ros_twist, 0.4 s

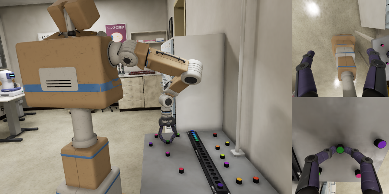R 214 -398 20, 0 0 -100, -26 97 0, 17, tips 0 -17 145, 0 16 146. L 407 48 330, 0 0 -100, 0 -100 0, 126, tips 0 75 146, 0 -74 147. Base. Camera -816 -608 523, 93 29 -22, 29 -96 -6

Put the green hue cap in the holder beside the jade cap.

right_twist: {linear: {x: -0.001, y: -0.024, z: 0.060}, angular: {x: 0.02, y: -0.04, z: 0.00}}
right_gripper: {position: 0.001}
right_thumb: {thumb_x: 0.000, thumb_y: 0.005, thumb_z: -0.003}
right_index: {index_x: 0.000, index_y: -0.009, index_z: -0.004}
left_twist: {linear: {x: 0.000, y: 0.000, z: 0.000}, angular: {x: 0.00, y: 0.00, z: 0.00}}
left_gripper: {position: 0.126}
left_thumb: {thumb_x: 0.000, thumb_y: 0.000, thumb_z: 0.000}
left_index: {index_x: 0.000, index_y: 0.000, index_z: 0.000}
cmd_vel: {linear: {x: 0.000, y: 0.000}, angular: {z: 0.000}}
